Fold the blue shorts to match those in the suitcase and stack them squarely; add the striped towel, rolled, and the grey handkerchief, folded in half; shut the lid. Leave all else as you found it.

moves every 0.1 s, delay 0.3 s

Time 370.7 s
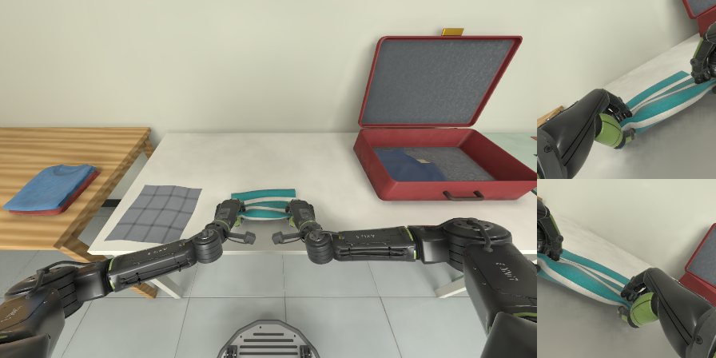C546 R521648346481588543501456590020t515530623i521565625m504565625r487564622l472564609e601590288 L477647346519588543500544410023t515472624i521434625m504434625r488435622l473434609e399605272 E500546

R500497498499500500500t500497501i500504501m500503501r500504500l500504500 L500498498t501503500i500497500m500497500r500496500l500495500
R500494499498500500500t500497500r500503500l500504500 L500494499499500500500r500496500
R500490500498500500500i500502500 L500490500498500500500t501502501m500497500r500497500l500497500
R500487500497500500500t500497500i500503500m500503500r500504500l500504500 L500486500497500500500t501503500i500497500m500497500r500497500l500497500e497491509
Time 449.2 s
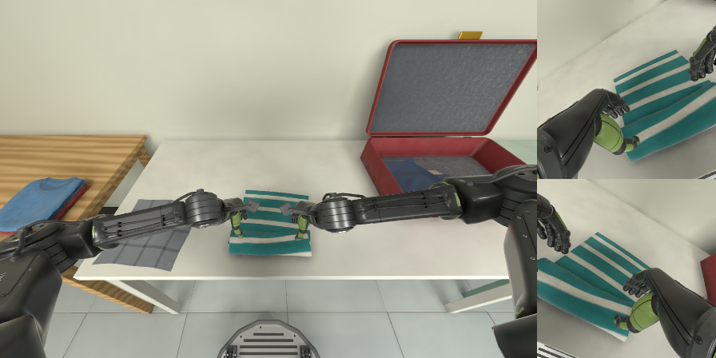C546 R525636325481598491501510600053t515513625i521581626m504581626r487582621l472585609e607562294 L480636328519598491499491400055t515488624i521418625m504418626r488418622l472415609e397589285 E500546

R501503493505500500500t500496500l500503499 L501503492505500500500t500504500r500496500
R500503493504500500500t500494500i500505500m500505500r500505500l500505499 L501502492504500500500t500505500i500495500m500495500r500496500l500495499
R500503494504500500500l501502500 L500503493504500500500r500496500l500496499
R500504495505500500500t500495500i500505500m500505500r500505500l500503499 L500504495505500500500t500505500i500495500m500495500r500495500l500496499
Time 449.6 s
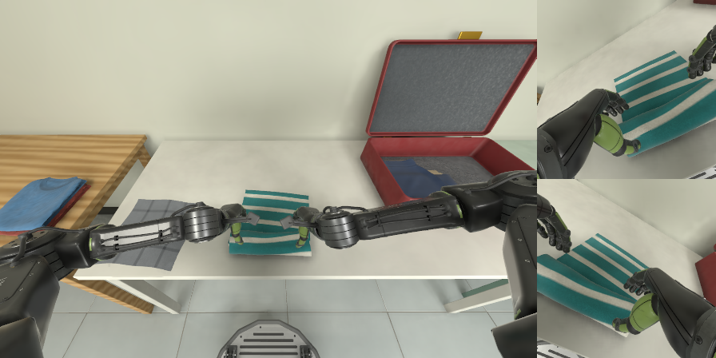C546 R525638323481598498501502600065t515507625i521587626m504587626r487588621l472589609e607564294 L481637325519598498499498400066t515494624i521413625m504413626r488412622l472411609e397591283 E500546

R500508494507500500500r500503500 L501508494507500500500i500497500l500497499
R500512494509500500500t500497500i500504500m500504500r500503500l499504498 L501512494509500500500t500504500i500496500m500496500r500496500l500497499e499510491
R500514494510500500500 L500514494510499499500e499510490
R500515495509500500500i500501500m500501500l500502499 L500515495509499499500i500499500m500499500r500499500
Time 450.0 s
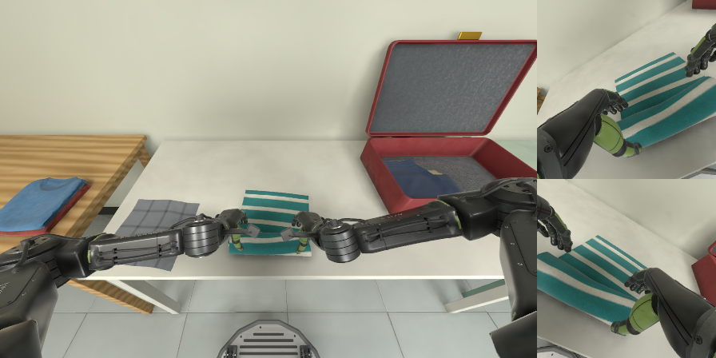C546 R525640321481598505501495600076t515501625i521592626m504592626r487593622l473593608e607569293 L481639323519598505499505400077t515499624i521407625m504407626r488407622l472406607e396594280 E500546

R500515497507500500500 L500516496507500500500
R500516499504500500500t500502500i500497500m500497500r500498500l500501500e496512499 L500516498t500499500r500503500l500502501
R500515501500500500500t501508501m500498500e496506501 L500514501499500500500t500491501i500504501m500502500
R500512502497500500500t500503500m500496500r500495500l500497501e498501502 L500511503497500500500t500495500i500505500m500504500r500504500l501504501
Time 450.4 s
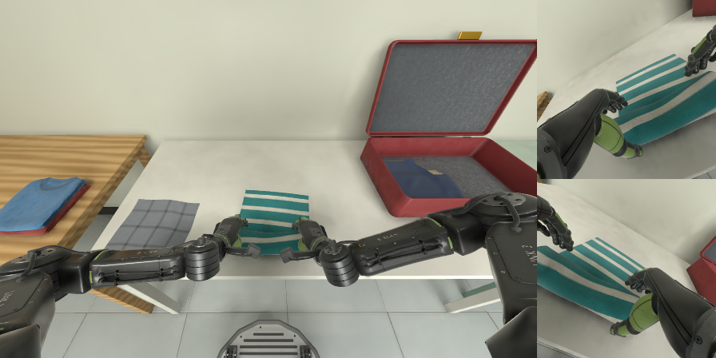C546 R525645319481597517500482598081t515499625i521595626m504595626r487595622l473593608e606575292 L481645321520597517500517401082t515502624i521404625m504404626r488404622l472404606e396597277 E500546

R500507502t500502499i500497499m500495499r500495500 L500506503t500496500m500504500r500504500l501504501
R500502502500500500500t500500499r500495500l500496501 L500502502501500500500t500498500i500503500m500505500r500505500l500504501
R500501501501500500500t500503500i500496500m500495500r500496500 L500501501t500497500i500504500m500505500
R500501501502500500500t500505500m500498500r500494500l500495501 L500501501501500500500t500497500i500504500m500505500r500505500l500504501
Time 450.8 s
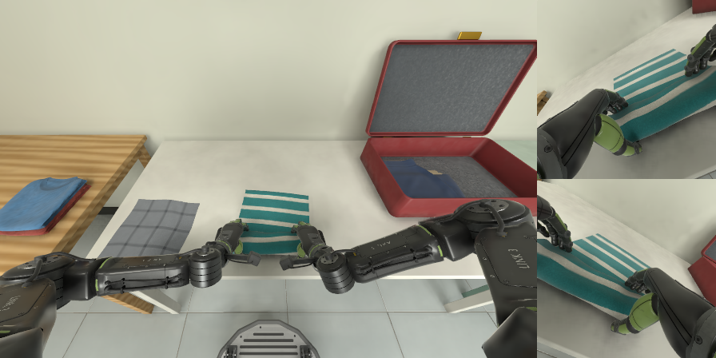C546 R525652320481596518500481598074t515503625i521592626m504592626r487592621l473592608e604579292 L481652322519597517499518402073t515496625i521409626m504407626r488408622l473408608e397600275 E500546

R501501502502500500500t501517500i500491500m500496500 L500500502502500500500t500497500i500504500m500505500
R501501503502500500500t502531497i499485499m500493499 L500500502502500500500t500497500i500504500m500505500r500505500l500504500
R501501503502500500500t502539492i499479498m500488499r500495500l500496500 L500500502502500500500t500496500i500504500m500504500l500503500
R500500502502500500500t502532490i500479496m500485498r500490500l500491500 L500500503502500500500i500504500m500505500r499505500l500504500
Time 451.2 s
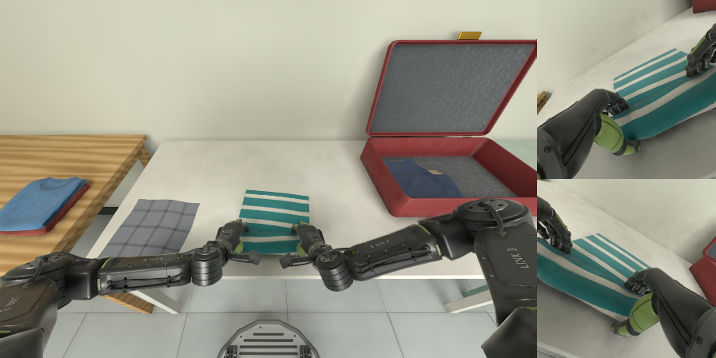C546 R525652321481596520500480598068t515504624i521588625m504588625r487586621l473587609e604579292 L481652323519596519499520402065t515493625i521413626m504413625r488414622l472412609e397600275 E500546

R500499501502500500500t501515495i500484497m500486499r500487500l500488500 L500500503502500500500t500496500i500504500
R500499501502501500500t499505499i500488498r500489500l499492500 L500500503502500500500t500496500i500505500m500505500r500505500l500505500
R500500502503501500500t499499501i500493500m500495500r500495500l500496500 L500500502503500500500t500496500i500505500m500504500
R500500502503500500500t498492502i500499500m500499500r500499500l500501500 L500500502503500500500t499490500i500505500m500505500r500505500l500505500
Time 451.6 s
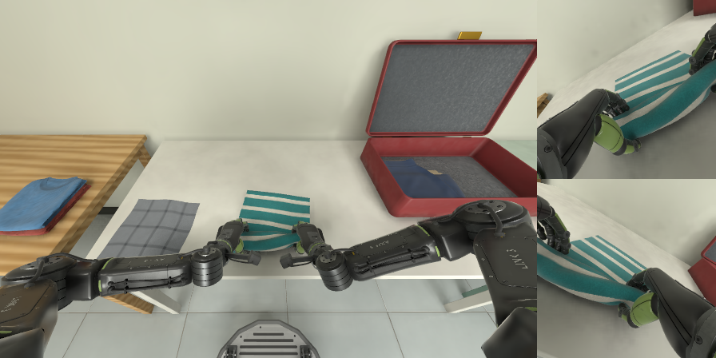C546 R525652323481596522500477597022t517538620i520573624m504577624r487580621l473581610e604580292 L481652324519596521499522402058t515491625i521418626m504418625r488418622l472416609e397600275 E500546

R500501502503500500500t497487503i500503501m500502501r500502500l500503500 L500500502503500500500t500494500m500502500r500506500l500505500
R501501503503500500500i500502501m500500501r501500500l500501500 L500500503504500500500t501480497i500511498m500506499r500506500l500506500
R501500503503500500500t498494502 L500500503504500500500t502468491i499519495m500510497r500506500l500506500
Rt499501501i500497500m500496500r500497500l500496500 Lt503466488i499520494m500512497r500506500l500506500
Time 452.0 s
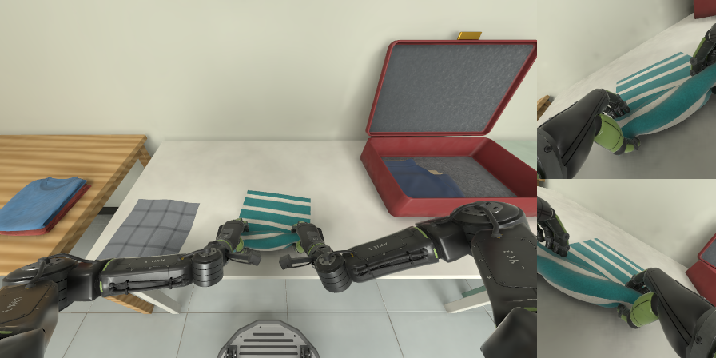C546 R525652324481595527500473596026t517529623i521570625m504572625r487572622l472574610e603581292 L481652326519595525499526403046t515485625i521424626m504424625r487424622l472423609e397601275 E500546

R501500501502500500500t500512498i500493499m500497499r500494500l500494500 L500499501502500500500t501482494i500513497m500509499r500507500l500507500
R501500502503500500500t501525493i500487497m500494498r500494500l500494500 L500499501503500500500t500495499i500509499m500505500r500506500l500506500
R500499502505500500500t503535487i500482495m500490497r500495500l500495500 L500499501504499500500t499497500i500508499r500506500l500505500
R500498501505500500500t502522492i500487496m500493498r500496500 L500498501505499500500t499495499i500509498m500505499r500506500l500504500
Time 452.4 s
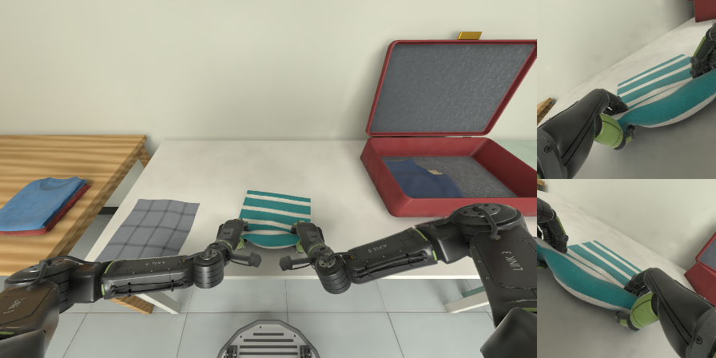C546 R525652325481594529500470595033t515522625i521570626m504570625r488570622l472572610e604582292 L481652327519594529499530405015t517464620i520434624m504433623r487432622l472430609e398602274 E500546

R500498501505500500500t500511497i500491498m500496499r500496500l500497500 L500497501505500500500t499491498i500510498m500506500l500503500
R500498501504500500500t500508497i500492498r500496499 L500498501504500499500t500491498l500502500
R500498500t500509497r500496499l501497500 Lr500503499l501502500
R500498500501500500500t500509498r500496499 L500499499501500500500t499491498i500509498m501504499r500504499l501503500
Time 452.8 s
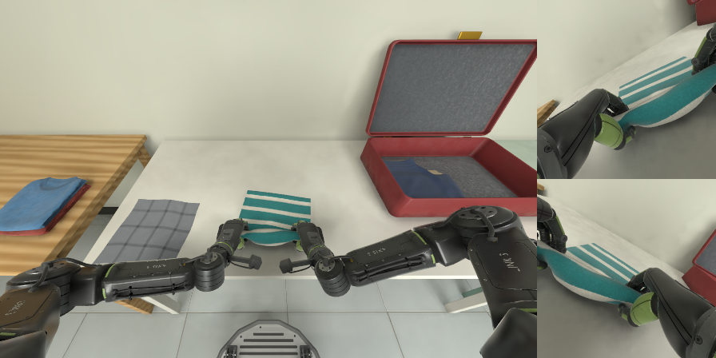C546 R525652326481592535500465594016t516536622i521566625m504567625r488566622l472567610e603583291 L481652328519592534500535406017t517468622i521435625m504435624r487437622l472436609e398603273 E500546

Rt500508498m500496499 Lt499492498i500508498
L500499499t499494499l500502500
Ri499492498 Lt499495499i500507498m500503499r500503499
Rt500508498 Lt499496500i500506499l500501500
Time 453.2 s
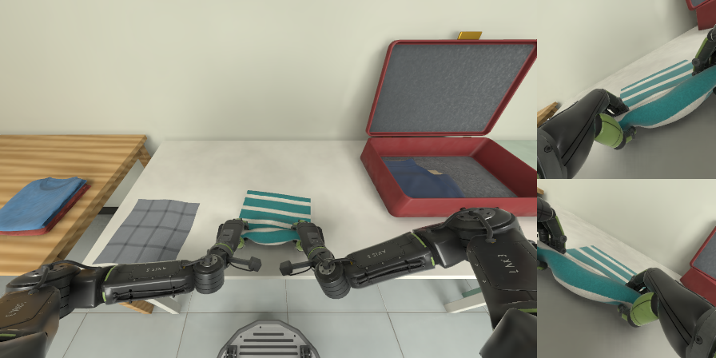C546 R525651327481591538500461592017t517534623i521567625m504567625r488564622l473563610e603584291 L481651329520591537500538408016t517469623i521437625m504438625r487440622l473440609e398603272 E500546

Rt500507498i500493498 Lt499497499i500505499l500501500
Lt498497499r501503500l500501500
R500499499499500500500e498497503 L499499500499500500500t498497499m500502500l500501500
R500496500493500500500e501489505 L499496501493500500500t498496500i500503499m500501500r500501500l500499500e499492508
R500493501487500500500t500509497i499493498e504482505 L499493501487500501500t498497501i500499500m500498500r500493499l500493500e499486514
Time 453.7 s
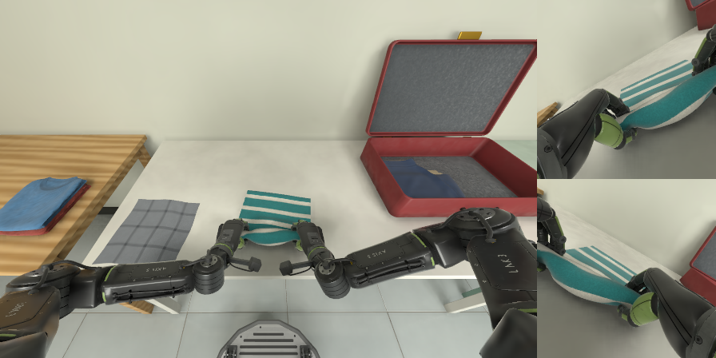C546 R525651327481591538500461592018t516533623i521566625m504566625r488563622l473563610e603584291 L481651329520591537500538408019t517472624i521438626m504439625r487442622l472442609e398603273 E500546

R501492501484500500500t500512497i499492498m500496499e504478505 L500492501485500501500t498495500r500492499e499484515
R501493501484500500500t500513496i499491498 L500493501485501500500i499500500
R500493501484500500500t500514496i500491498 L500493501484501500500t498494499r500499500
R500493501484500500500t500513496i500492498r500497500l500499500 L499493501484500500500t498493499i500503499m500501500r500502500
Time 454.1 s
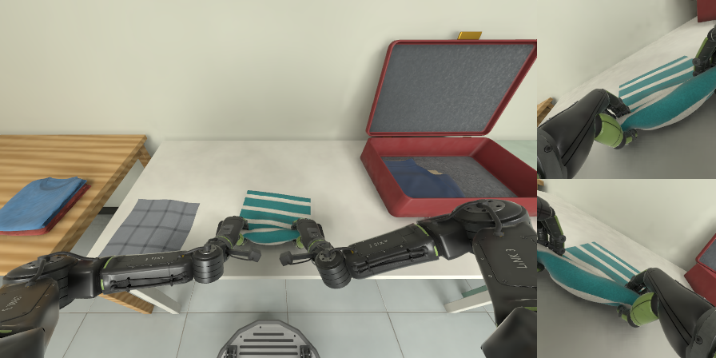C546 R526650326481596523500477597018t516532623i521565625m504565625r488563622l473563610e604577293 L481650329519596522500523403021t516473625i521436626m504437625r487437622l472437609e397599277 E500546

R501494501484500500500t501516495i500491498m501496499 L500493502484500500500t498493499i500503499m500502500
R501495501484500500500t501519493i500489497m501495498 L500495502484500501500t499494499m500501500r500504500l500503500
R500496501484500500500t501522492i500488496m500494498e495478508 L500496502484500501500t500495499i500503500m500503500r500502500l500501500
R500496502484500500500t501524491i499487496m500494498r500497499l500499500e493481508 L500497501484501500500t500495498
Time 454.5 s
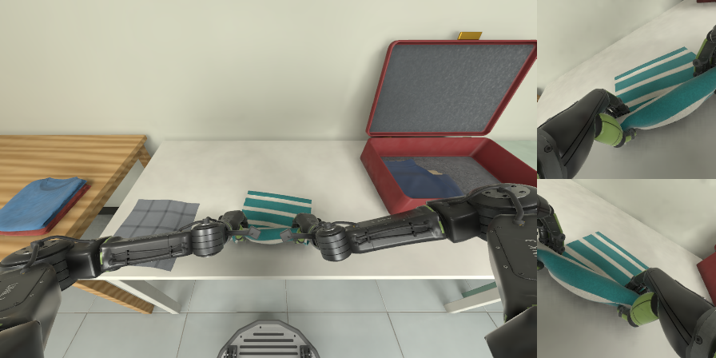C546 R526648326481598502501498600017t516533624i521564625m504565625r487562622l473562610e605571294 L481648328519598502500502400019t515471625i521436626m504436626r487436622l472435609e398595281 E500546

R500497502484500500500t502525489i499486495m500494498e493484507 L500497502484501500500t500494498i500504499m500503499
R500498502484500500500t502526489m500494498 L499498503484500500500i500504499
R501498504483500500500t501521492i500488497m500495499 L500498505484500500500
R501499506483500500500t501522492 L500498506484500501500t499494498
